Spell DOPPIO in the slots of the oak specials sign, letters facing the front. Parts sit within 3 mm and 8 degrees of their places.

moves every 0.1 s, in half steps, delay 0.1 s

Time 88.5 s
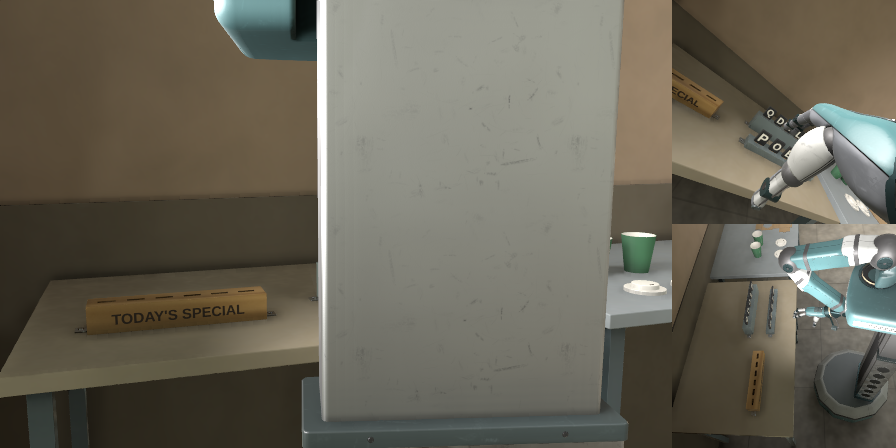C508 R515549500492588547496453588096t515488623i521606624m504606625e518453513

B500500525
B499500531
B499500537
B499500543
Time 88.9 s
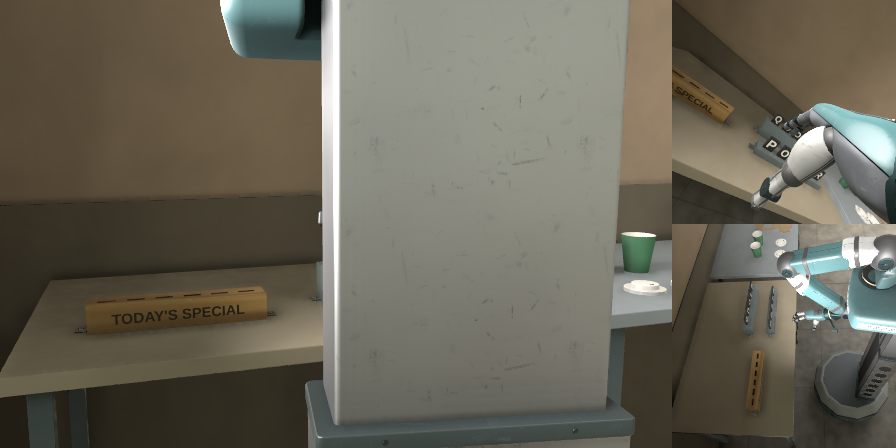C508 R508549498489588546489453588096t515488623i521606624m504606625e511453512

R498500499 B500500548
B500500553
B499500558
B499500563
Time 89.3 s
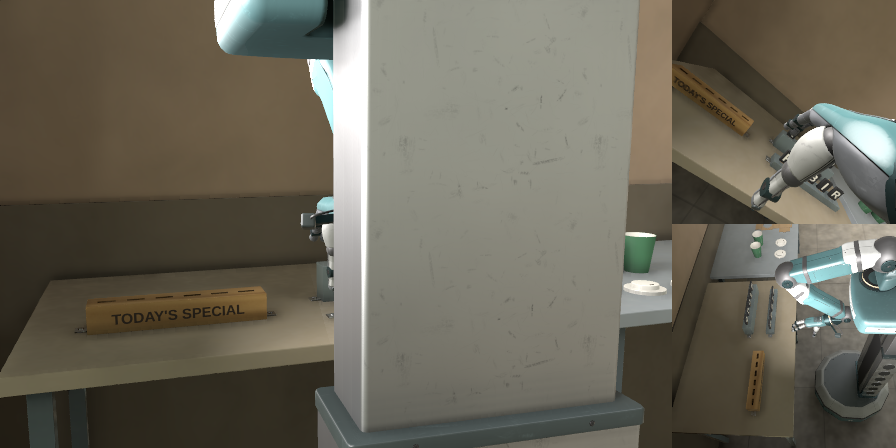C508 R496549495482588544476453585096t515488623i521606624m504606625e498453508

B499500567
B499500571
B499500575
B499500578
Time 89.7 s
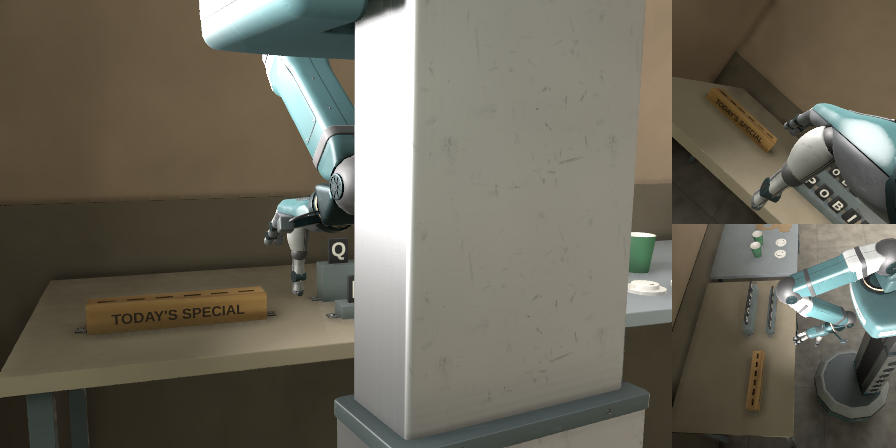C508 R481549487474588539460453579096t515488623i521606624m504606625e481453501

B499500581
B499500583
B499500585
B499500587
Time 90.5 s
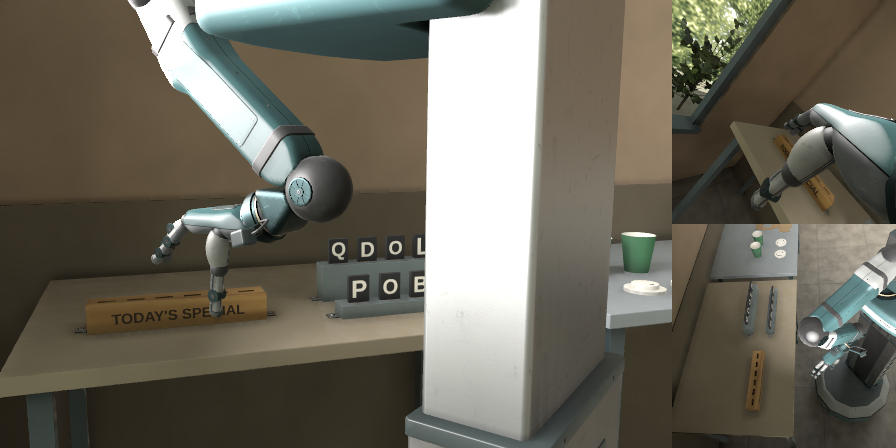C508 R452549455458588522427453550096t515488623i521606624m504606625e446453468

B499500588
B499500586
B499500586
B499500584
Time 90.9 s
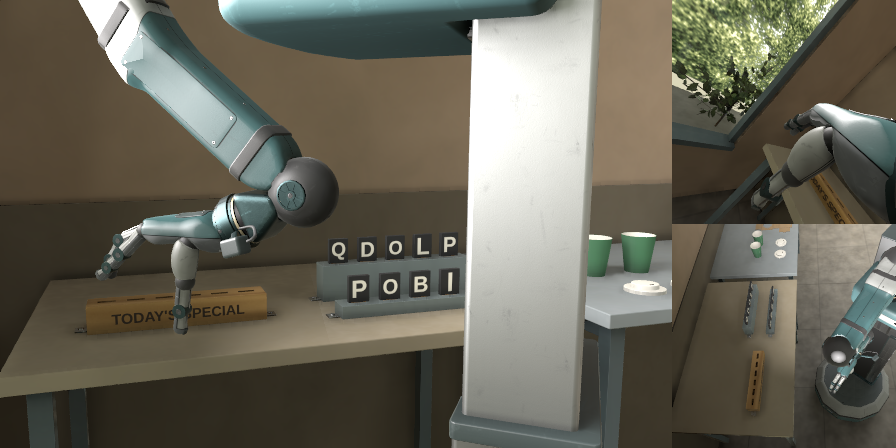C508 R445549435454588511417453530096t515488623i521606624m504606625e435453445

B499500581
B499500577
B499500575
B499500571
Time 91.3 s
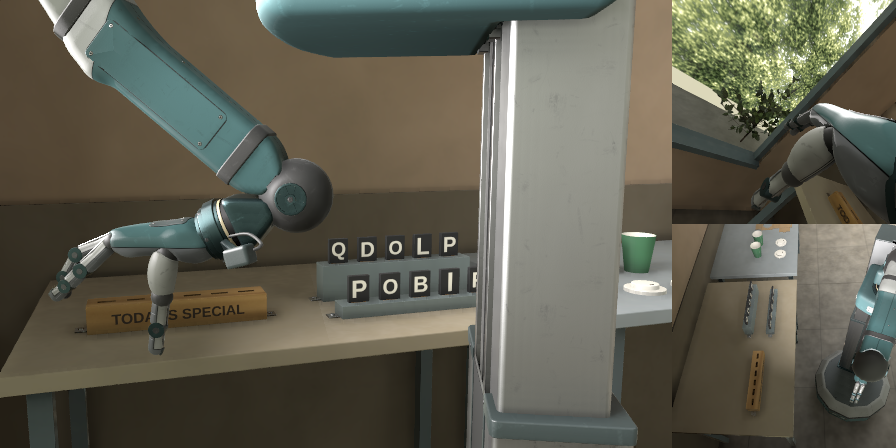C508 R442549415453588500412453510096t515488623i521606624m504606625e430453422

B499500567
B499500562
B499500558
B499500553
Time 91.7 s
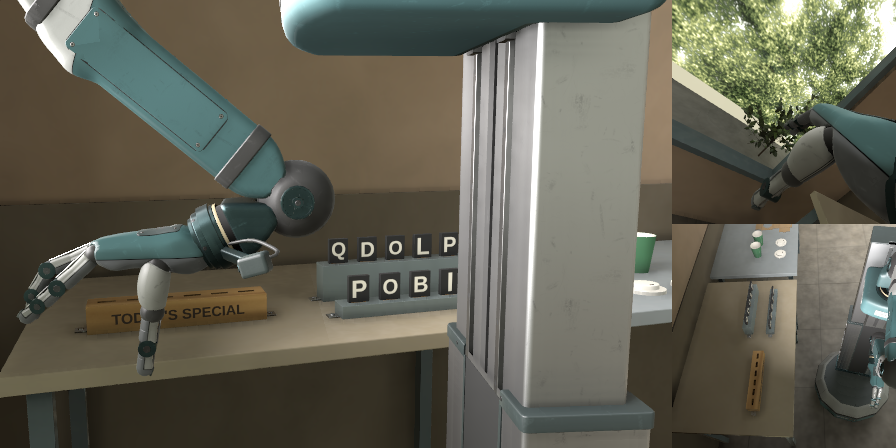C508 R444549398454588491412453493096t515488623i521606624m504606625e431453403

B499500548
B499500542
B500500537
B500500531
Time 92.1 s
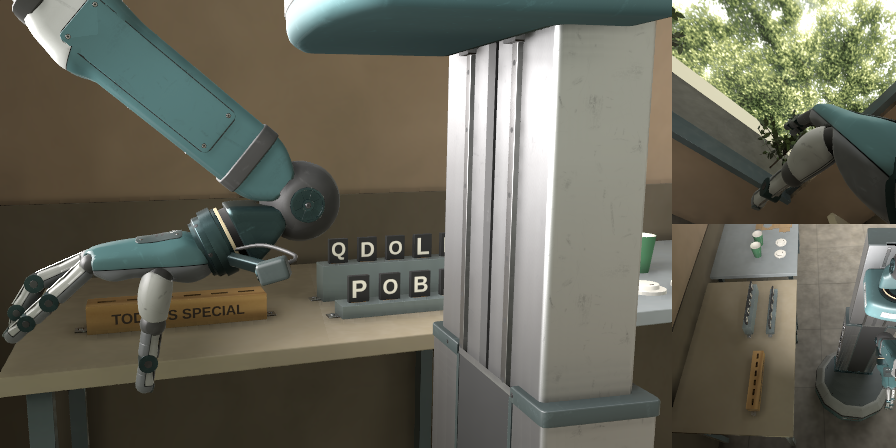C508 R447549387455588485414453481096t515488623i521606624m504606625e434453389

B500500525
B500500518
R499500502 B500500512
R499500502 B499500506
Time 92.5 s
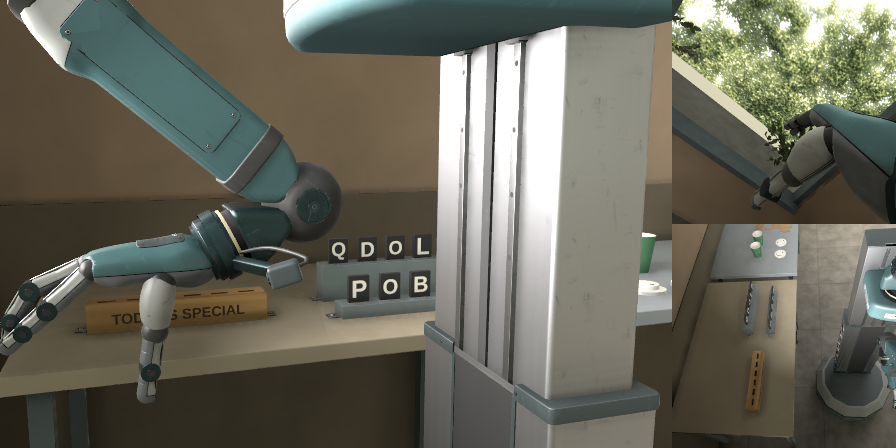C508 R449549381456588482415453475096t515488623i521606624m504606625e436453382

B496500501
B490500500
B480500499
B470500500
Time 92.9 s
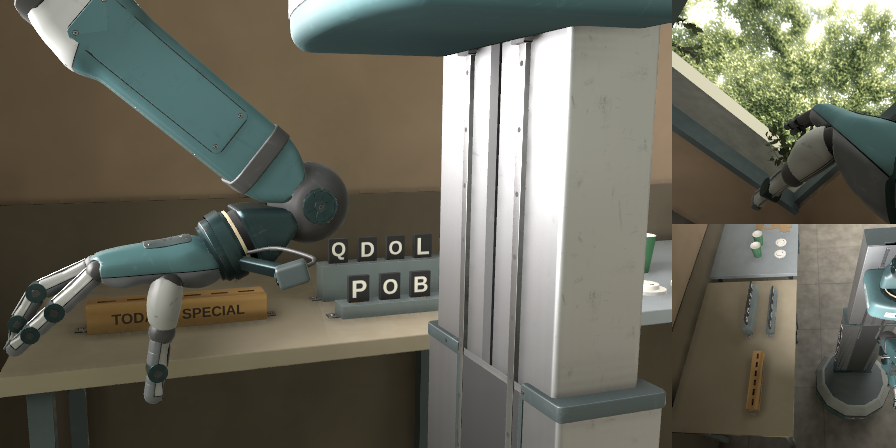C508 R451549382457588482415453475096t515488623i521606624m504606625e438453382

B460500500
B452500501
B445500500
B440500500
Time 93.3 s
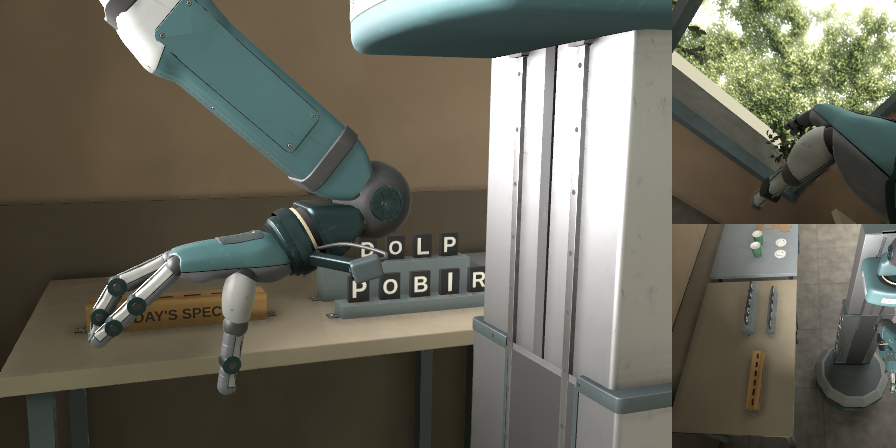C508 R468549387457588481415453475096t515488623i521606624m504606625e453453386

B435500500
B431500500
B429500500
B428500500
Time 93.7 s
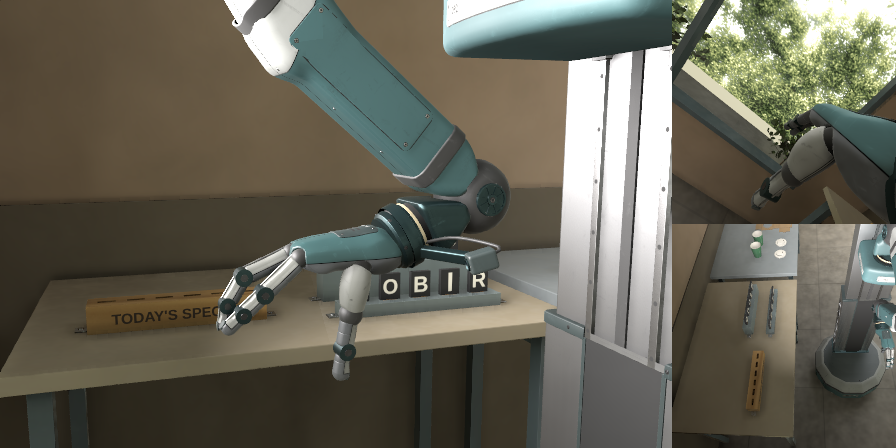C508 R495549395457588481415453475096t515488623i521606624m504606625e478453394

B429500500
B431500500
B435500500
B440500500
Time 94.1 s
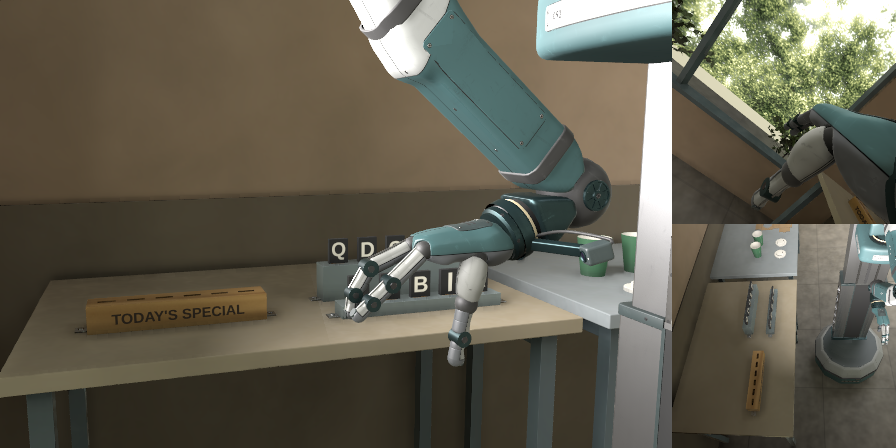C508 R523549404456588481415453475096t515488623i521606624m504606625e507453403

B446500500
B454500500
B462500500
B471500500
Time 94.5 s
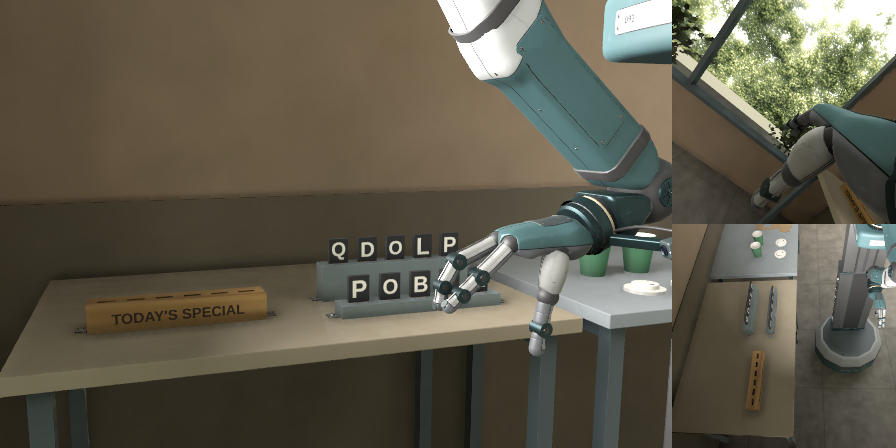C508 R544549411456588481416453475096t515488623i521606624m504606625e529453410

B480500500
B490500500
hold
hold
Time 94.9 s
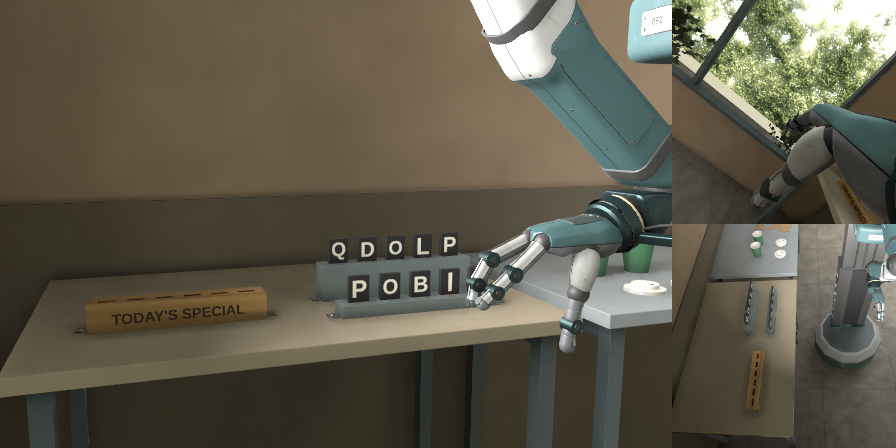C508 R551549413456588481416453475096t515488623i521606624m504606625e538453413

hold
hold
R486486512502506501500t500502501i500498501m500498500
R467476527504512500500t500512501i500488501m500488500
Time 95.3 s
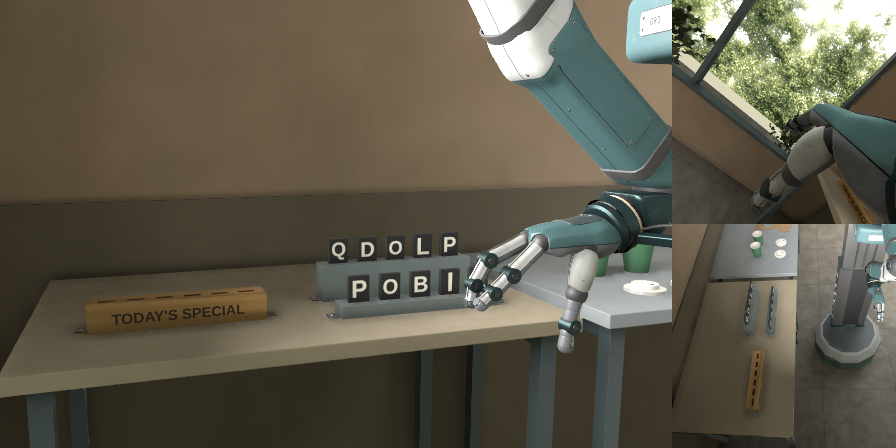C508 R550549413456588482415453475096t515488623i521606624m504606625e537453413

R444482545506520501500t500511501m500488500
R429494563508526501500t500513500i500488500m500488500
R426498575509528499500t500511500i500489500m500488500
R428498582509528499500t500512500i500488500m500488500
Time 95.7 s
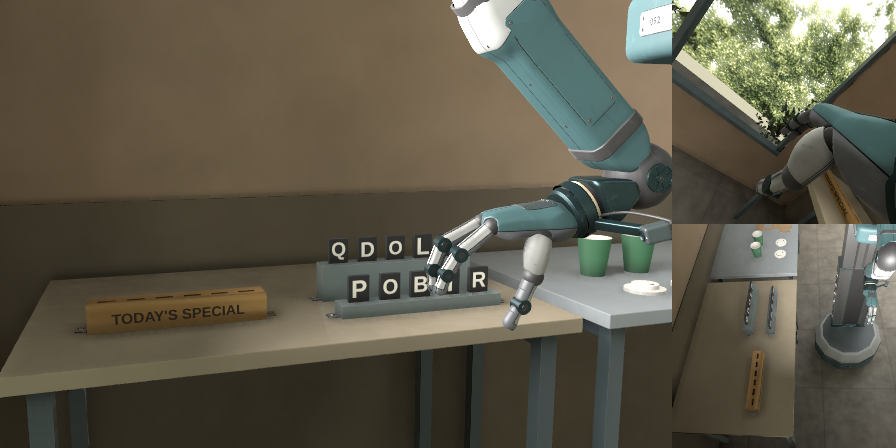C508 R538546424454589493413454486074t515502624i521591625m504592625e533444424

R433498586509526499500t500514500i500489500m500488500
R440500590509526499500t500507500m500492500
R446500595507526499500t500510499i500494499m500497499
R451498599508524497500t500502500i500495500m500496500
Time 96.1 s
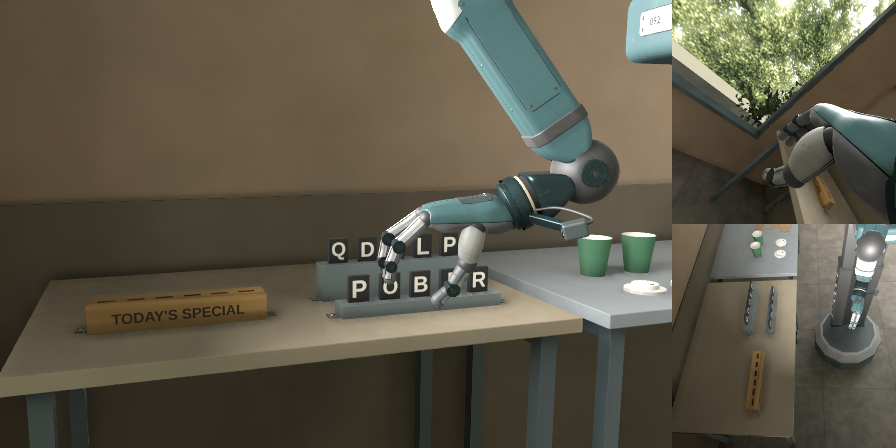C508 R525546442455589506411455500048t515515624i521578626m504579625e531435443

R459498602508524497500t500503500m500496500
R465498602508524497500t501510498i500492499m500495499
R470500605508524497500t502528493i499482496m500491498
R476500607508522497500t500499500i500502500m500499500
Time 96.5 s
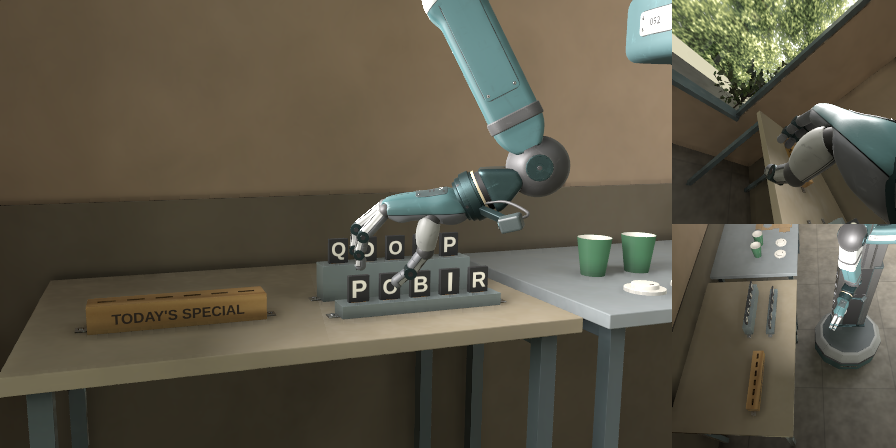C508 R516546463459589518411456513033t516524623i521570625m504574624e533429460

R482498608506522496500t499490502m500502501
R487498607506522496500
R492500610506522496500
R498500610506522496500
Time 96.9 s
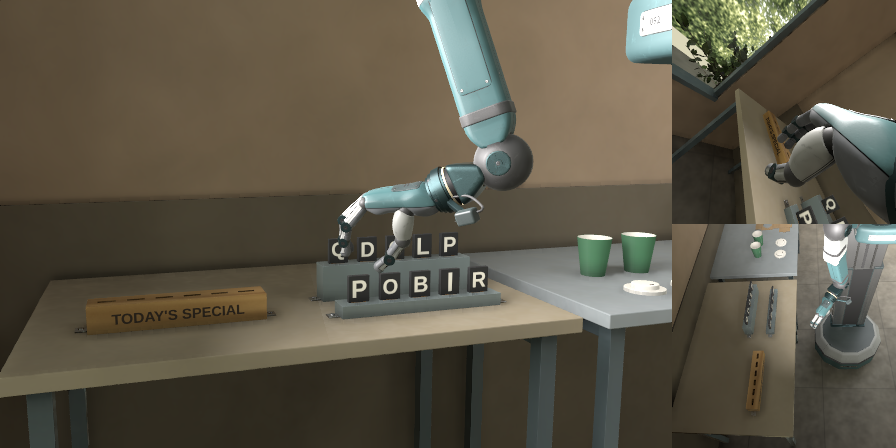C508 R512546486465589528413458525038t515521624i521574625m504574625e538424474

R506498609506520496500
R511498607506520496500
R515500598503518497500
R516504585503516497500
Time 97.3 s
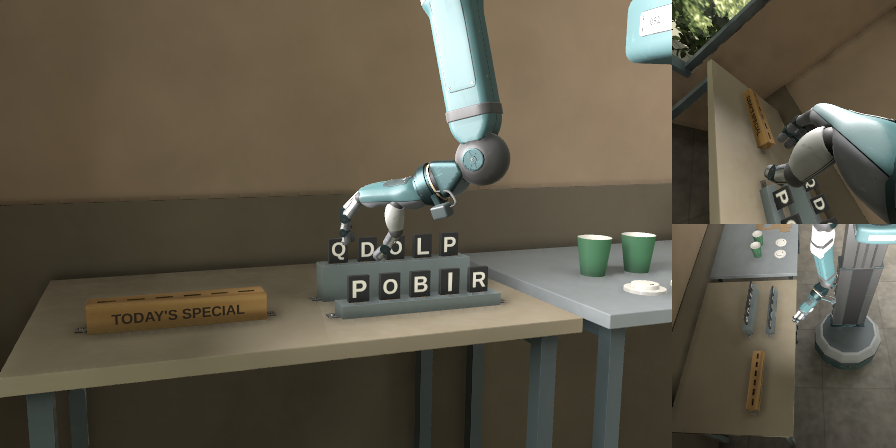C508 R514546508472589536416459536039t515520624i521574625m504574625e545422487

R513506562503512497500
R509506539
R507502520
R503500508500502500500
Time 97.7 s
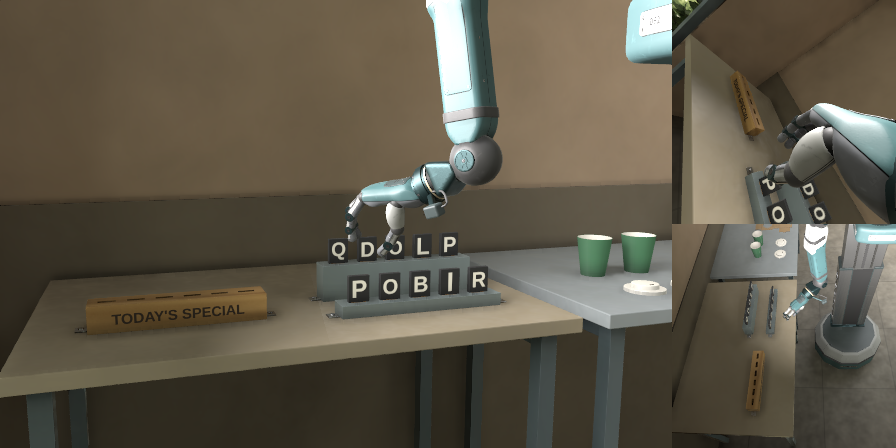C508 R516547520476589539418460541039t515520624i521574625m504574625e550423493

R502500501
R500500500500500500500
hold
R500500500
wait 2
R502500520497506503500t500504500i500498500m500499500
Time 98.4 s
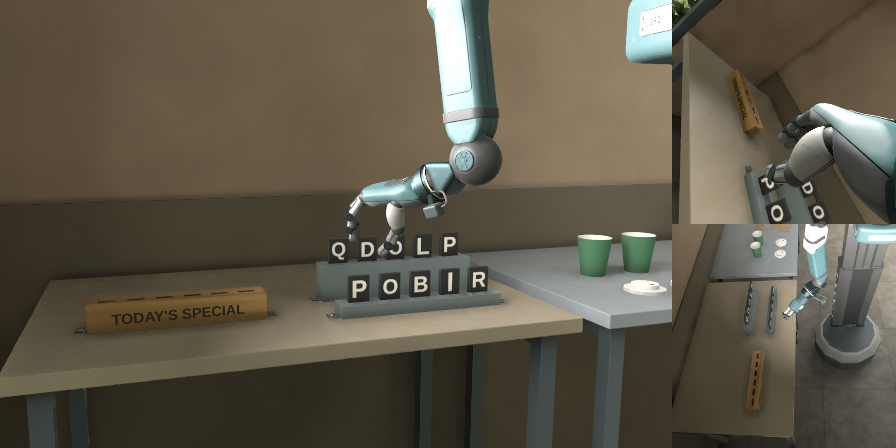C508 R516547520476589539418460542039t515520624i521574625m504574625e551423494

R503500545493512506500t501516497i500491498m500495499
R502502572492520509500t501506500i500497500m500498500
R503502590488524512500t501516496i500490498m500494499
R505500600487526514500t499493501i500503501m500500501
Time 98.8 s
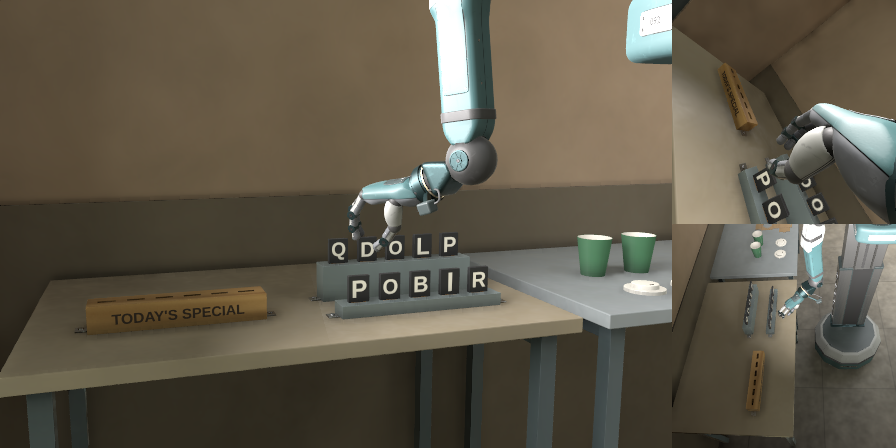C508 R516547529476590537424459550025t516530623i521569624m504571625e553423497

R505500605487526514500i500503501
R507500605488526517500
R507500605488526517500t500495501m500501500
R508500603488524517500
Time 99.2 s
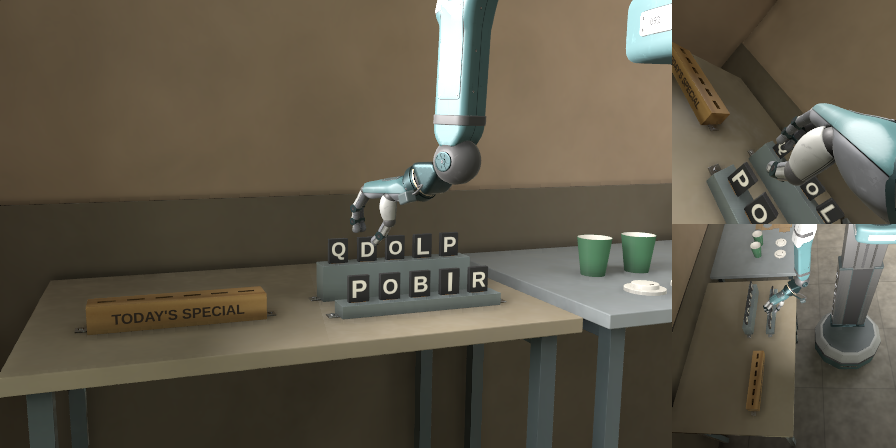C508 R517548550473590534440457567031t515524624i521571625m504571625e560426504

R508500603489524515500
R505500605491522516500
R506502603491522516500
R506502592493520517500
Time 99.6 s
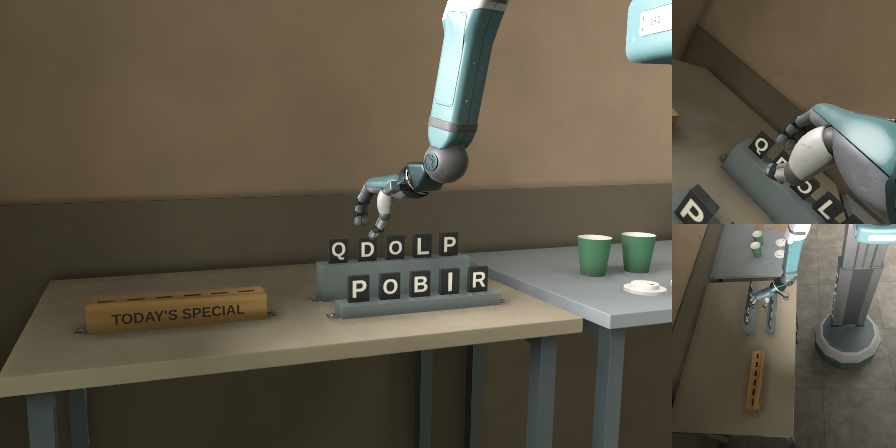C508 R517548571468589531457457579034t515522624i521571625m504571625e567431510

R506500577494516513500
R506500553496510509500
R505498535498508506500
R504500517
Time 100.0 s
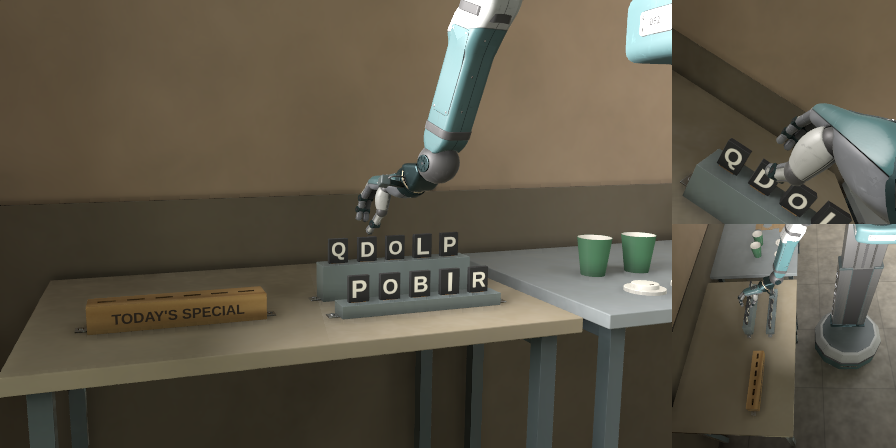C508 R518548587463588531471458586034t515522624i521571625m504571625e571437513

hold
hold
R501500498500500500500
hold
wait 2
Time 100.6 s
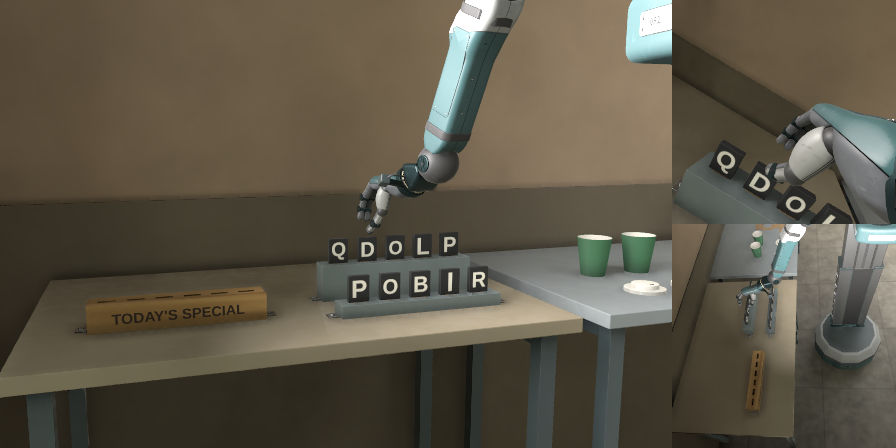C508 R518548589462587531473458586034t515522624i521571625m504571625e572438513

hold
hold
R498500499
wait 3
R500520500t500506500i500495500m500495500
R500540500
R501548498t500505500i500495500m500495500
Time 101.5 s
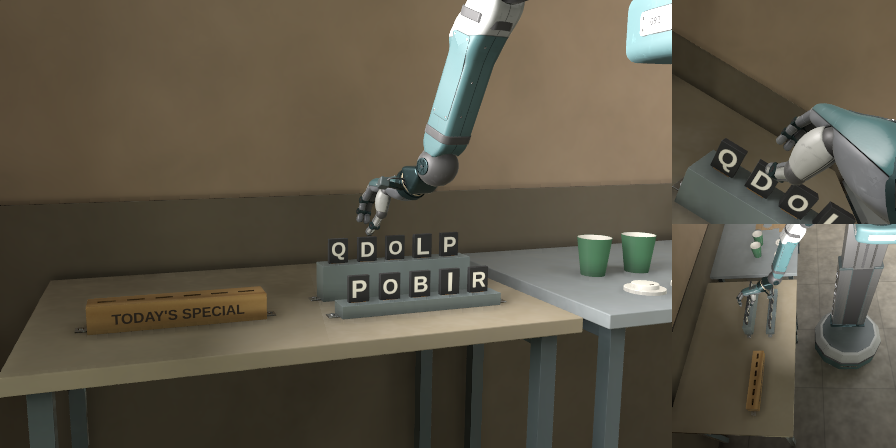C508 R518551589462587531473458586028t515525624i521568625m504569625e572440513

R500542500t500504500i500495500m500495500
R500532500t500504500i500495500m500495500
R500522500t500504500i500495500m500495500
R500512500t500504500i500495500m500495500
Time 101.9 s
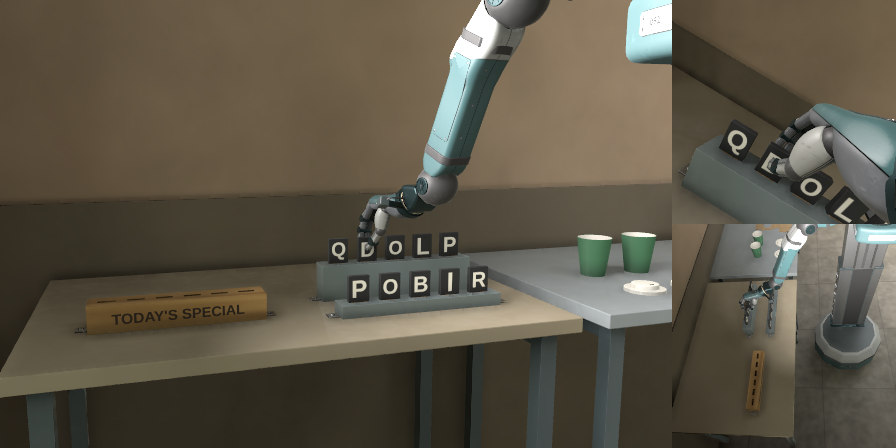C508 R518559589462587531473458586017t515530624i521562625m504562625e572449512

Rt500504500i500495500m500495500
Rt500504500i500494500m500495500
Rt500499500i500499500m500495500
Rm500495500
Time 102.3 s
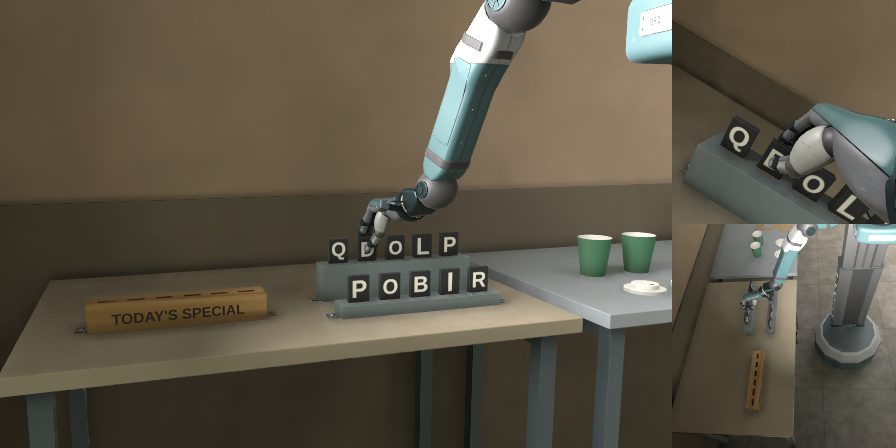C508 R518560589462587531473458586009t515533625i521558626m504557626e572451512

Rt500504499i500496499m500499499
Rt501512497i500492497m500499498
Rt501517495i499489496m500497498
R500498500t501518494i499489496m500495498
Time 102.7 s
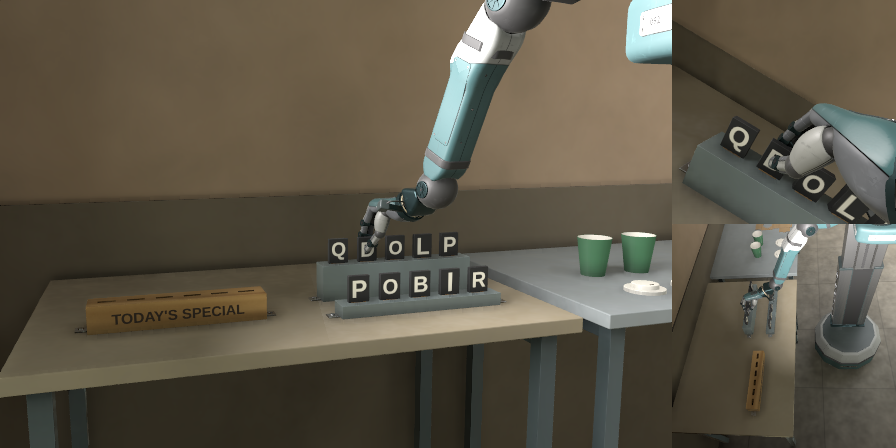C508 R518560589462587531473458586007t515533625i521556625m504555625e572451512

R500488500
R500476500i499489496
R500458496
R501448487
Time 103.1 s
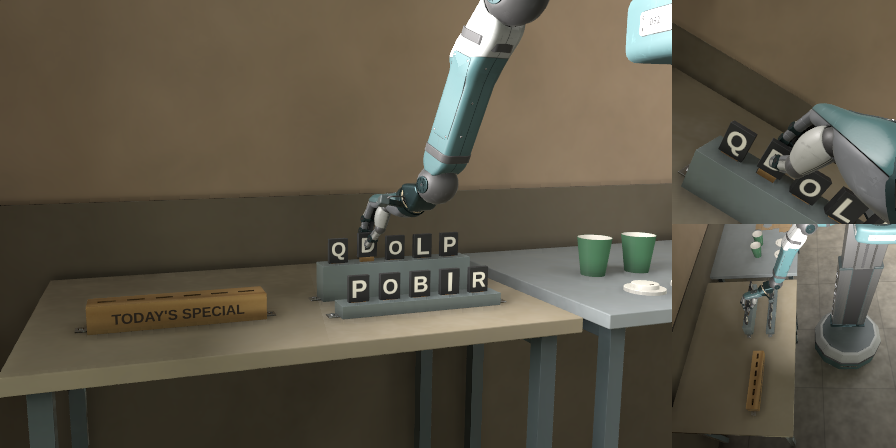C508 R518557589462587531473458586006t515534624i521556626m504555625e572449512

R503460458502498505500
R507482427502498510500
R509500413503498512500
R508508416503498512500
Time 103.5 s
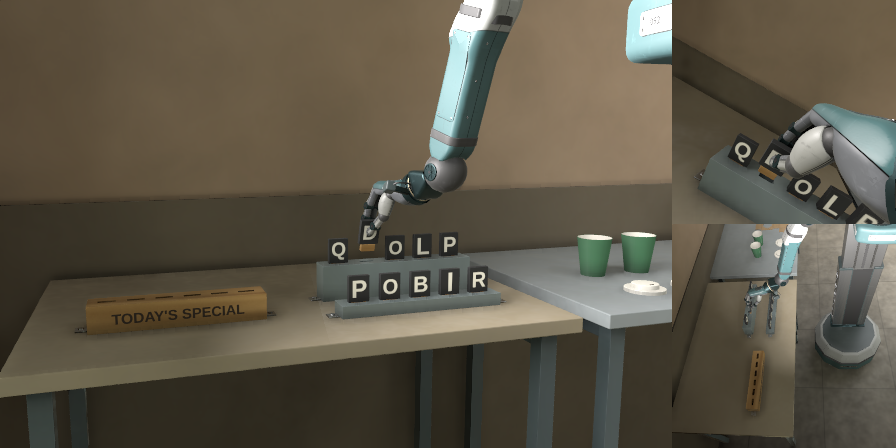C508 R519550579458585531474455586005t515535624i520555625m504555625e570438512

R505510433502498510500
R503508453499498506500
R502504475
hold
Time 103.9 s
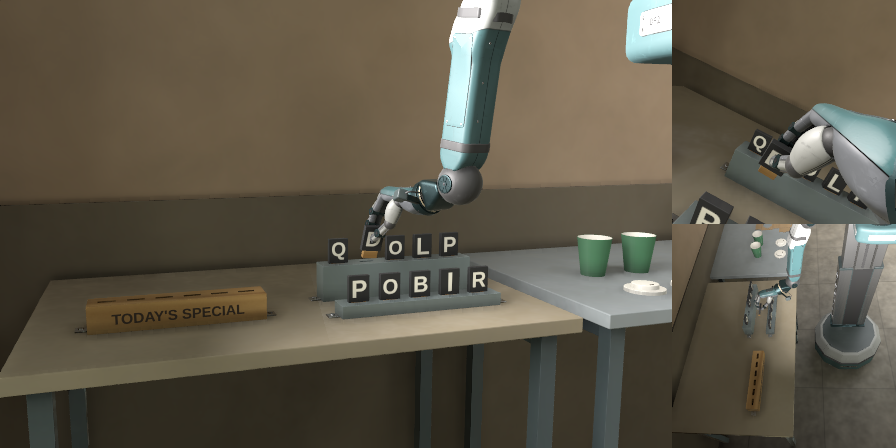C508 R520551566452582532475453585005t515535624i520555625m504555625e567437510

R499500497
hold
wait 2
B502500500
B507500500
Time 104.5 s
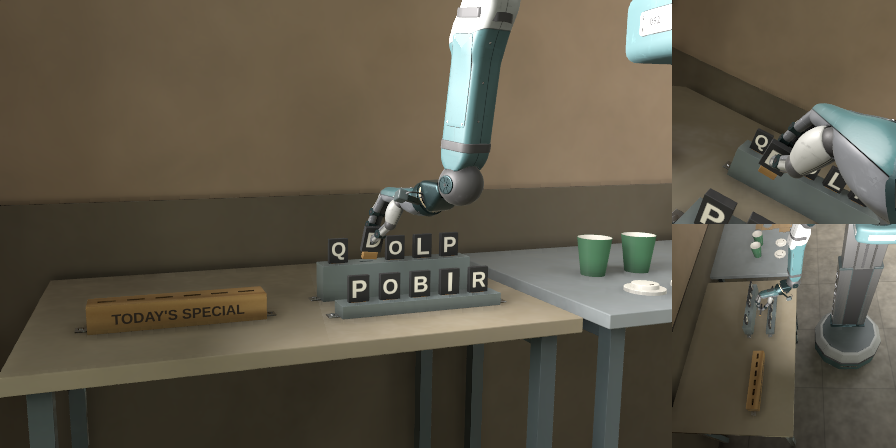C508 R520551566452582531475453585005t515535624i520555625m504555625e567437510

B516500500
B525500500
B534500500
B541500500
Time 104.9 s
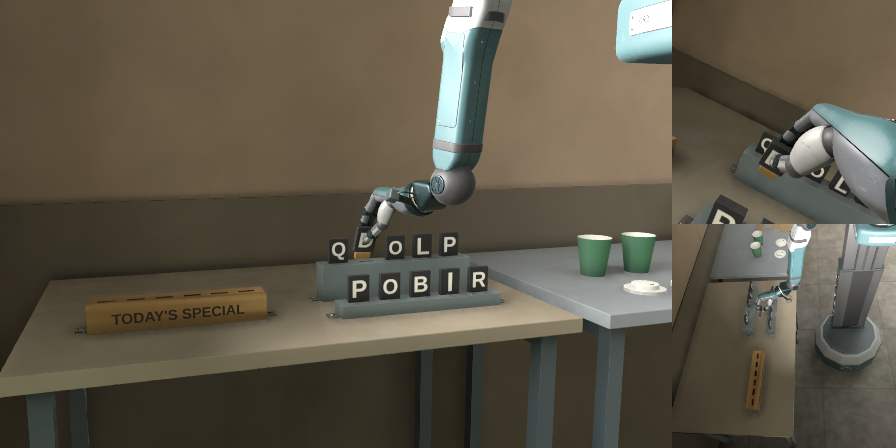C508 R515551564452582531475453585005t515535624i520555625m504555625e561437508

B548500500
B554500500
B559500500
B564500500
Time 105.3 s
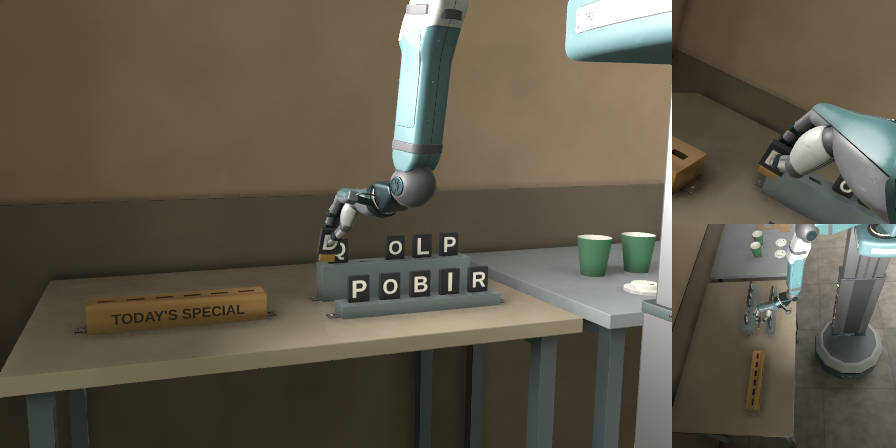C508 R496551558452582531475453585005t515535624i520555625m504555625e543437503

B568500500
B571500500
B573500500
B574500500
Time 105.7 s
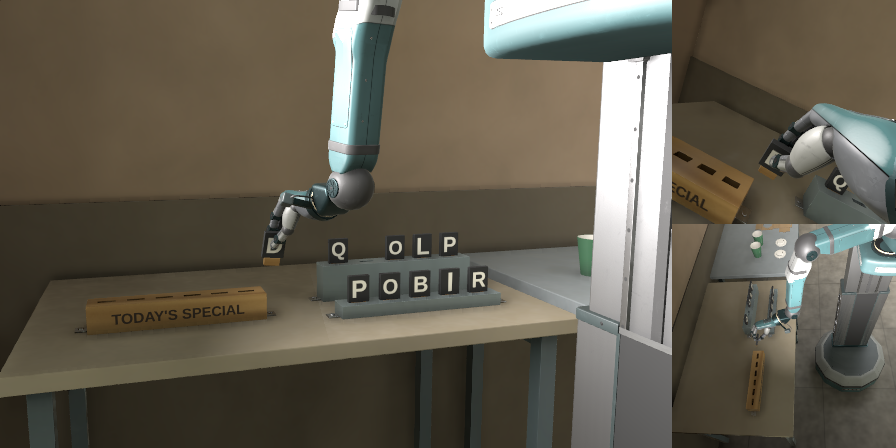C508 R469551550452582531475453585005t515535624i520555625m504555625e516437494

B574500500
B572500500
B569500500
B565500500
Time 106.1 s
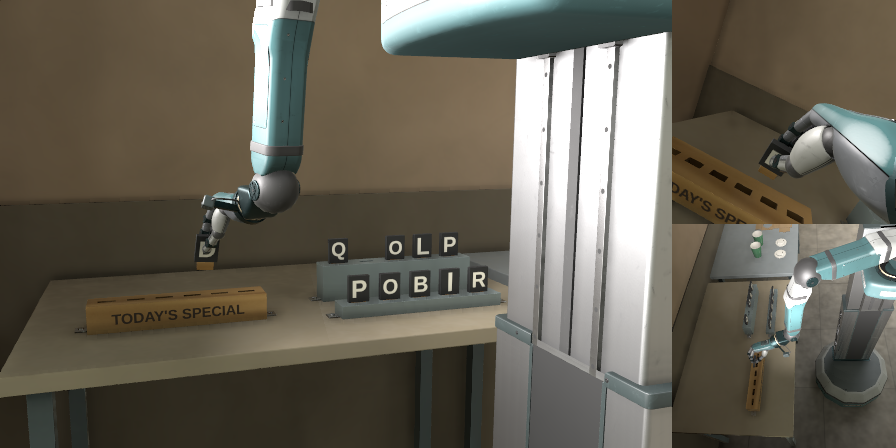C508 R440551541452582531475453585005t515535624i520555625m504555625e486437485

B561500500
B557500500
B550500500
B544500500
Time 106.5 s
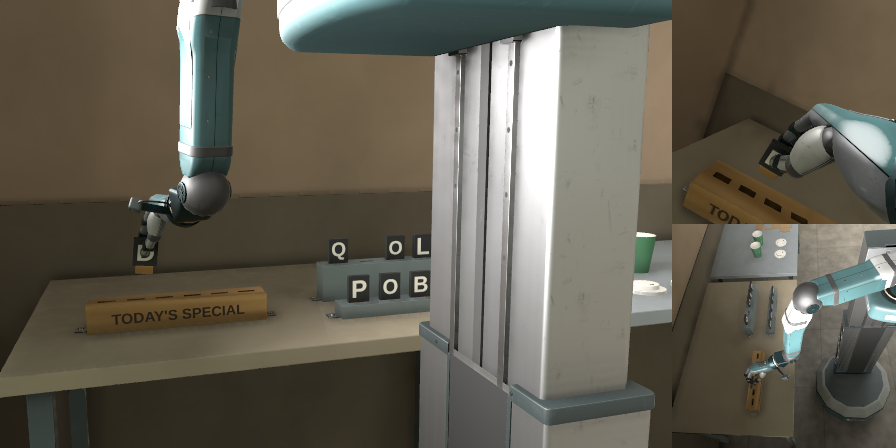C508 R415551533452582531475453585005t515535624i520555625m504555625e462437477

B536500500
B528500500
B519500500
B511500500
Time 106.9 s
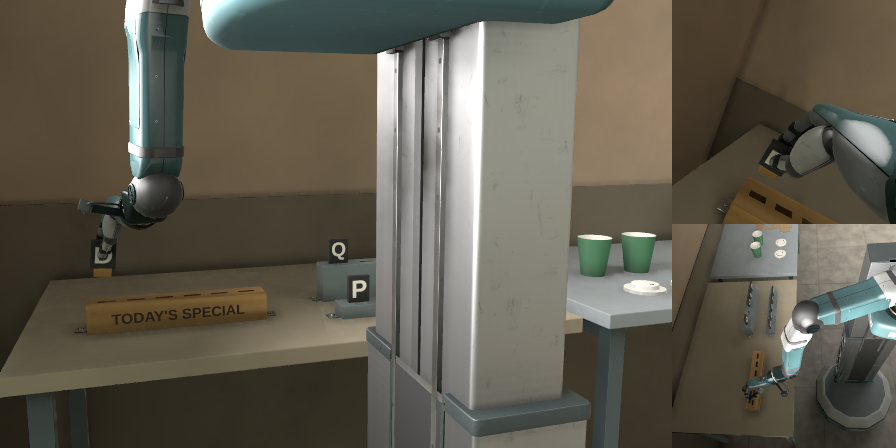C508 R399552528452582532475453585005t515535624i520555625m504555625e447437473

hold
hold
hold
hold
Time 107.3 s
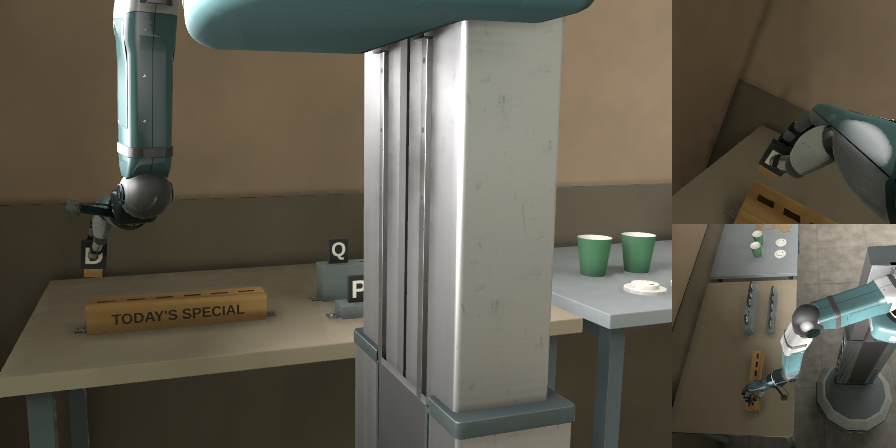C508 R397551528452582531475453585005t515535624i520555625m504555625e444437472

hold
R514512504502502501500
R526526505504504502500
R523540503
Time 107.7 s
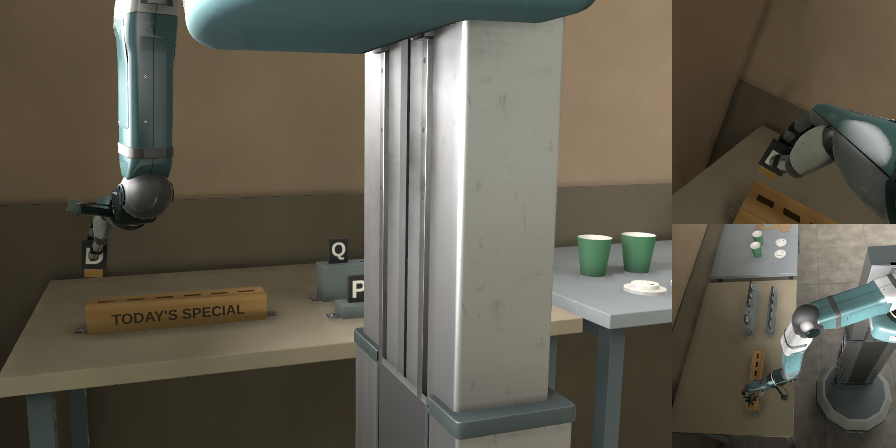C508 R398552528452582532476452585005t515535624i520555625m504555625e444438472

R510544502502502501500
R502534501
R500518500
hold
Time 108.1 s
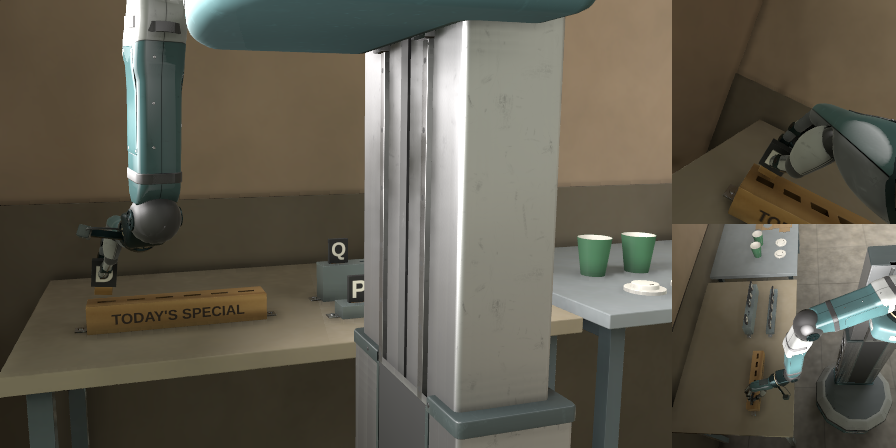C508 R401560528452581534477451584005t515535624i520555625m504555625e446447472

hold
hold
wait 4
R502500501
hold
